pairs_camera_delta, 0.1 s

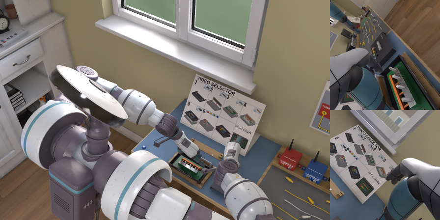R 324 217 1679, 35 33 88, 23 -94 26, 119, tips 21 -14 152, 30 130 154, 6 130 155. L 134 241 1832, 21 49 85, -80 -41 43, 81, tips 21 11 153, 21 -127 153, 9 -54 93. Base. Camera 1549, -1 -71 -71

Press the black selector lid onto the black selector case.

R: position x=+3 y=+44 z=-3 rotation rx=-4.1 ry=-0.4 rz=-1.1 thumb thumb_x=+0 thumb_y=+0 thumb_z=+0 index index_x=+0 index_y=+0 index_z=+0 | L: position x=+0 y=-1 z=+0 rotation rx=+0.0 ry=+0.0 rz=+0.0 grip=+1 thumb thumb_x=+0 thumb_y=+0 thumb_z=+0 index index_x=+0 index_y=+0 index_z=+0 middle middle_x=+0 middle_y=+0 middle_z=+0 | base forward=+0 left=+0 turn_left=+0.0
